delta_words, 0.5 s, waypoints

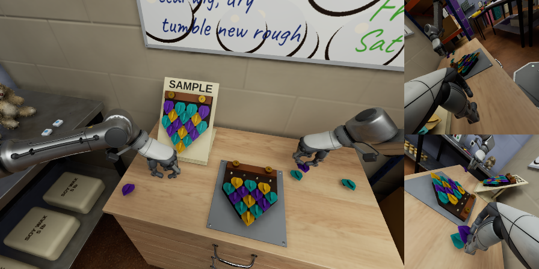R 357 559 432, 0 100 4, -96 -2 28, 0, tips 18 41 122, 19 59 123, 7 48 68, -11 45 61. L -122 559 379, 2 100 -5, -100 2 8, 5, tips 17 -36 123, 18 -66 123, 7 -47 78, -11 -44 71. Base. Camera 635, 0 69 72, 100 0 0

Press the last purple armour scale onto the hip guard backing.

R left 100 down 6 near 32 tipnear 1 cw 1 tipright 1 open 1t503523488i505479486m500501500r500500500 L left 120 down 6 near 3 ccw 3 tipright 1t500500500i500501500m500500501r499500499 B500500500
